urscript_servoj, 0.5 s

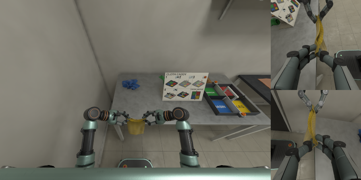R joints -10 1 121 48 -94 5, 392 -69 1012, 18 73 -65, 96 0 26, 0, tips 0 -8 147, 12 7 148, -12 6 148. L joints -10 -3 121 45 -96 4, 391 58 1012, 17 -73 -66, -97 0 -25, 0, tips 0 8 147, 12 -6 148, -12 -5 148. Torso joints 851. Base. Head 0 49. Camera 130 0 1610, 66 0 -75, 0 -100 0
servoj([-0.1741, 0.0160, 2.1152, 0.8411, -1.6339, 0.0812]) # right
rq_move(255) # right
set_thumb([0.000, -0.008, 0.147]) # right
set_index([0.012, 0.007, 0.148]) # right
set_middle([-0.012, 0.006, 0.148]) # right
servoj([-0.1715, -0.0464, 2.1179, 0.7815, -1.6694, 0.0689]) # left
rq_move(255) # left
set_thumb([0.000, 0.008, 0.147]) # left
set_index([0.012, -0.006, 0.148]) # left
set_middle([-0.012, -0.005, 0.148]) # left
set_torso([0.851])
set_base([0.000, 0.000, 0.0000])
set_head([0.0002, 0.8487])

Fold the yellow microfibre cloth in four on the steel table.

servoj([0.0087, 0.0073, 1.8391, 0.8247, -1.5643, -0.0070]) # right
rq_move(254) # right
set_thumb([0.000, 0.004, 0.142]) # right
set_index([0.012, -0.002, 0.144]) # right
set_middle([-0.012, -0.003, 0.144]) # right
servoj([0.0054, -0.0312, 1.8423, 0.7908, -1.5709, -0.0164]) # left
set_thumb([0.000, -0.013, 0.136]) # left
set_index([0.012, 0.010, 0.140]) # left
set_middle([-0.012, 0.011, 0.140]) # left
